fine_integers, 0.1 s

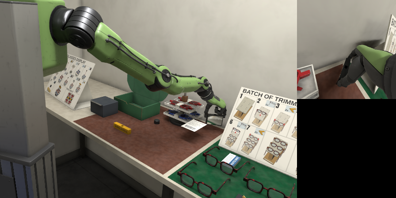R 592 -623 87, 25 0 -97, 24 -97 7, 54, tips 15 -1 124, 15 92 125, 6 45 63, -10 42 56. Base. Camera -639 -582 578, 91 24 -34, 28 -96 7
59243,-62300,8669,30583,3885,3881,5444,1521,-76,12441,1462,9239,12530,636,4496,6283,-981,4214,5595,0,0,0

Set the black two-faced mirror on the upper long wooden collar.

59183,-62246,11142,30606,3896,3887,3902,1584,2182,12434,1599,6949,12529,634,4499,6264,-979,4218,5580,1,0,-1
